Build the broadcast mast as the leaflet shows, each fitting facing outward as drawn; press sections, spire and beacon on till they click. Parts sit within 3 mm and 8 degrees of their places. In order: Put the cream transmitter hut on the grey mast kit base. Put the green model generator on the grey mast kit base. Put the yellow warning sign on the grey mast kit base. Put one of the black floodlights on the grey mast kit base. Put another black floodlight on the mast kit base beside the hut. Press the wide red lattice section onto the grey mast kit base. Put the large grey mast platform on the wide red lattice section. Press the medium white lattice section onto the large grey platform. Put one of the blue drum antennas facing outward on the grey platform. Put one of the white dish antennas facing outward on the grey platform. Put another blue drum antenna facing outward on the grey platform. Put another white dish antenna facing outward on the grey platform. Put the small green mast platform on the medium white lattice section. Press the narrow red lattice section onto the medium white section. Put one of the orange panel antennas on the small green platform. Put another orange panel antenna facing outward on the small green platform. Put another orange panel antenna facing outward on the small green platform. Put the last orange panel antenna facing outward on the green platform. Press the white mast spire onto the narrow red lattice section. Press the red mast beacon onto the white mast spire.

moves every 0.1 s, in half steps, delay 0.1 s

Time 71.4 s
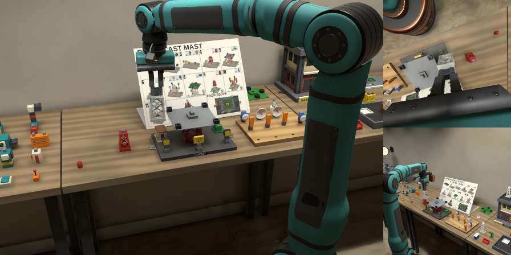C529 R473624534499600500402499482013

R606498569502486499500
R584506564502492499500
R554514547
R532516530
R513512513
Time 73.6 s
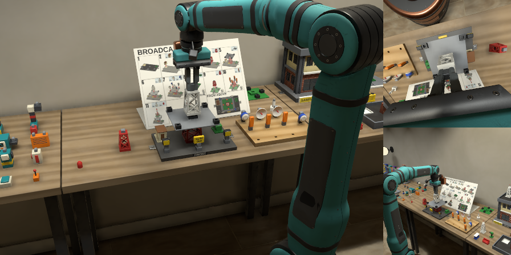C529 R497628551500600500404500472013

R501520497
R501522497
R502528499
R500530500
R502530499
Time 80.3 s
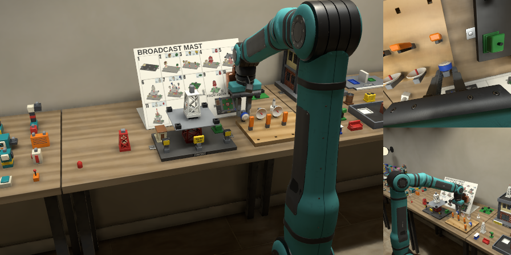C529 R544667582500600500404500473014

hold
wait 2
R499480498500498500500
R499456498500494500500
R497424495500480500500
R496402489500462500500
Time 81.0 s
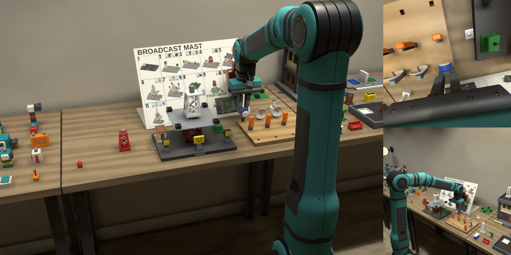C529 R544663582500600500404500471013

R490388480499440498500
R483388471499426498500
R472396456499418498500
R462408441497416499500
R452428424496416498500
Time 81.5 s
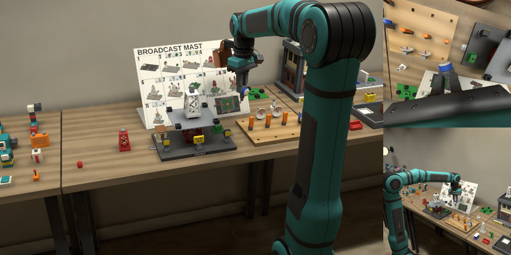C529 R540639576501600500432501427013

R443450413498416497500
R438474404499416498500
R436490401499418498500
R437506402499420498500
R438518407499424498500
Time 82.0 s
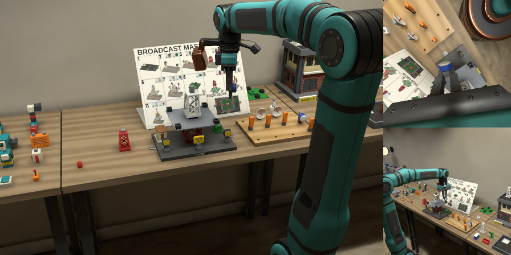C529 R526631556504600501492501400013

R445528416498442501500
R454534430498464501500
R470534450498484501500
R483528471
R493516488
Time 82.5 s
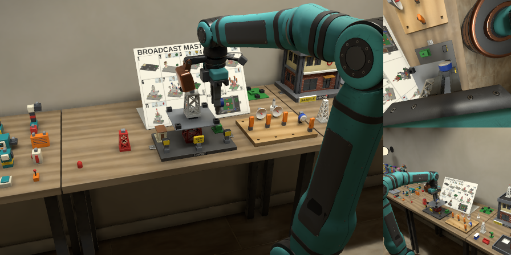C529 R516637540504600502527500404013

hold
hold
R502498499
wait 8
R501500497
R502504499500502500500
R502506499
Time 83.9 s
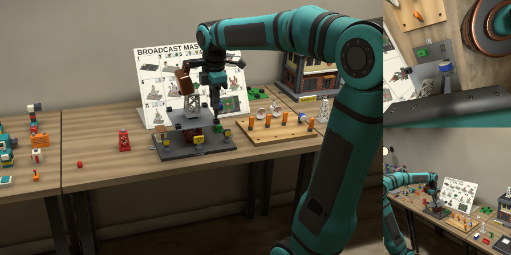C529 R515639539504600501527500404013

R502506499
R502506499
R502504499
R502504499
hold
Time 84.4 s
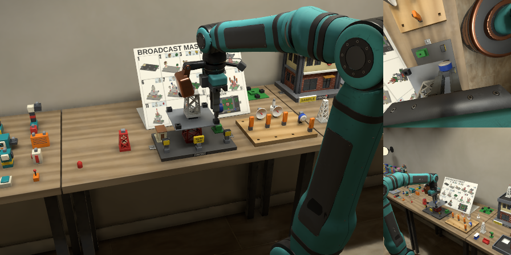C529 R515641539504600501526500404013

R501504497
R501506497
R501510497
R500510500
R502508499
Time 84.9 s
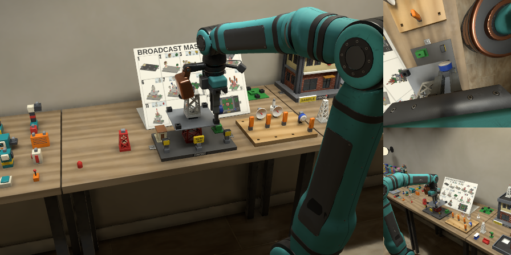C529 R515642539504600501526500404013

hold
R501500497
hold
hold
hold
R502498499500500500513
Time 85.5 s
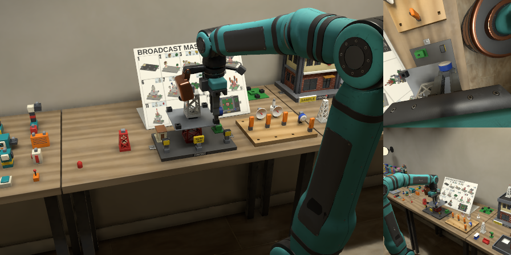C529 R515644539504600501526500404013

hold
hold
hold
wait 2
R501480497
R502460499500502500500
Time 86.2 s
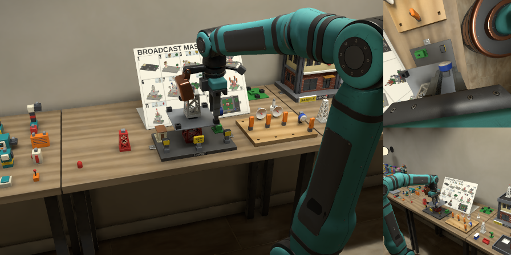C529 R515644539504600501526500404026

R512430500500508500500
R527416507498518501500
R556428520499540503500
R581460538499560503503
R593496554501572502500
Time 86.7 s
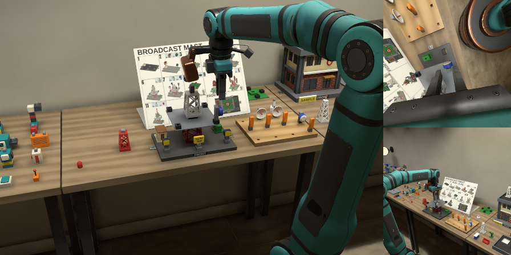C529 R522629541503600500510499401026

R592518564500576500500
R586532570500578500500
R580538576500578500500
R573542580503578501500
R568544583503578501500
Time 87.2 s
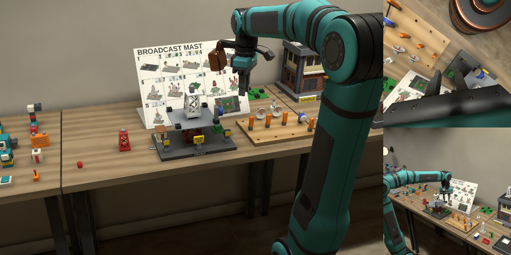C529 R541634557501600498452499413029

R562548584503578501500
R557552587503576501500
R552556588503574498500
R547560584503566498500
R537560574502548499500
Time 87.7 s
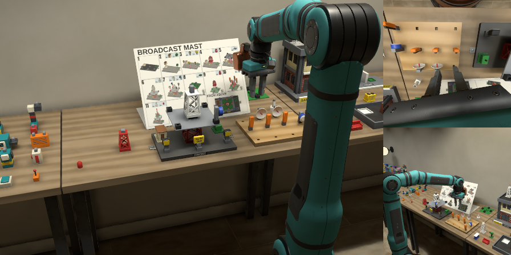C529 R555646577500600499410499456029

R527558556502528499500
R514546536502512499500
R507534516
R503516505
hold
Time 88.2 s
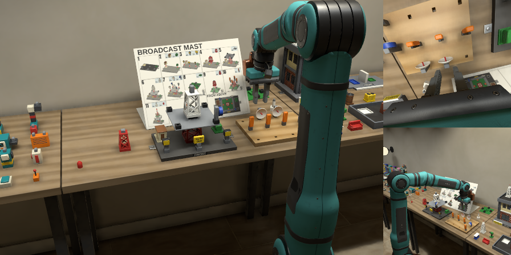C529 R560657587500600500404500472029

hold
hold
R499498498
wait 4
R499510498
R499522498
R499536498
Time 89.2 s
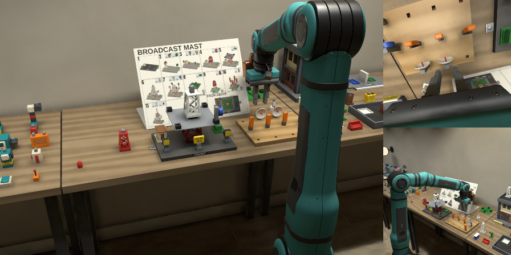C529 R560659587500600500404500472029

R499540498
R499536498
R499526498
R499514498
R501506497
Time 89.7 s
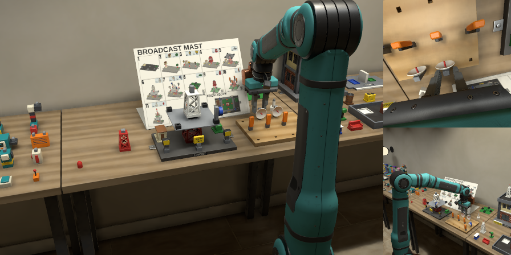C529 R560667587500600500404500472029

hold
hold
R499498498500500500471
hold
hold
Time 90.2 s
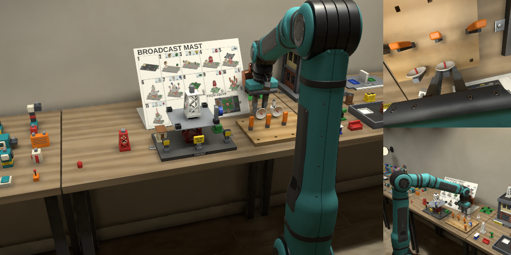C529 R560668587500600500404500472015

hold
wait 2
R501478497
R500454496
R494416490
R485390479
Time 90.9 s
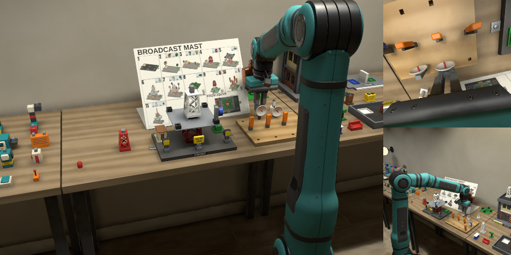C529 R560663587500600500404500472013

R471376459
R457376439
R440392422
R426406411
R413426405
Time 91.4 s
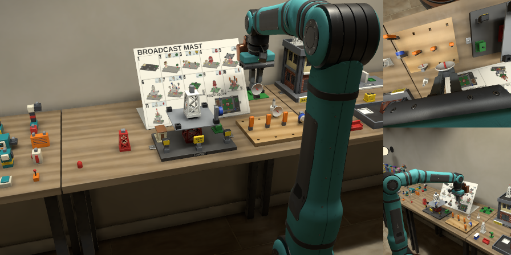C529 R551637575500600500404500472013

R404440401498502501500
R395454402
R390466405
R383476409
R378486412
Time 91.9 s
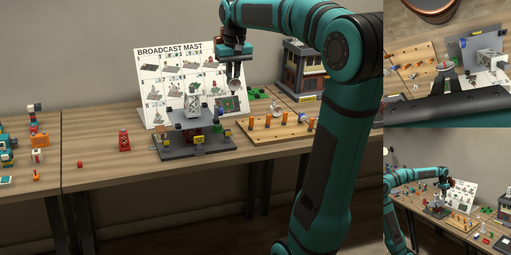C529 R528625553501600500404501473013

R372498418
R372510425
R371526435
R375540446
R397556459
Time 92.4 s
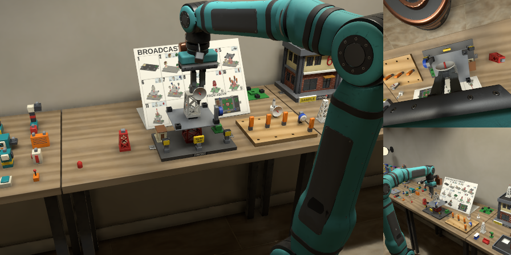C529 R499626537501600500404501473013

R425564475
R457556486
R480542493
R495522499
hold
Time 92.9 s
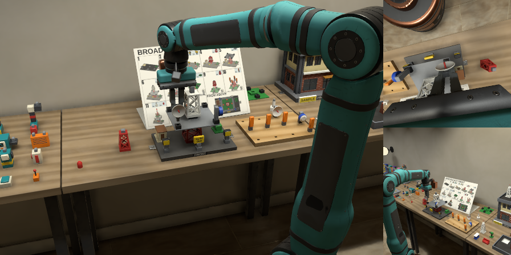C529 R485638532500600500404500473013

hold
hold
hold
hold
hold
R503498498
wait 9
R502500499500502500500
R502504499
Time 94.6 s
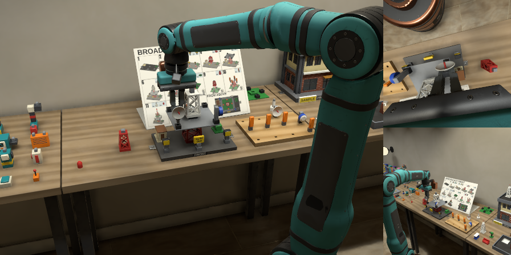C529 R485639532500600500404500473013

R502506499
R502506499
R502504499
R502504499
hold
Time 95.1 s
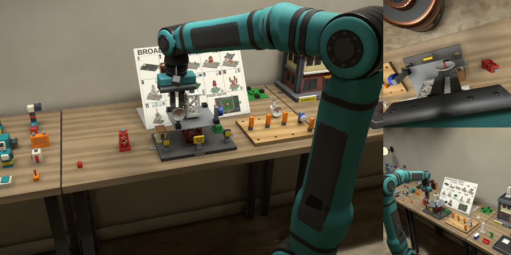C529 R485641532500600500403500474013

R501502497
R501504497
R502508499
R502510499
R502510499
